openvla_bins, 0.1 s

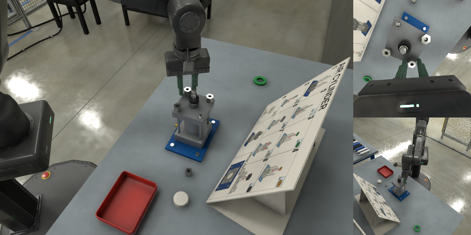R 31 -80 730, 4 66 75, -99 11 -4, 26. Base. Camera 660, -4 -65 -76

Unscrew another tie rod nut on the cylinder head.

128 128 128 129 157 163 61 128 128 128
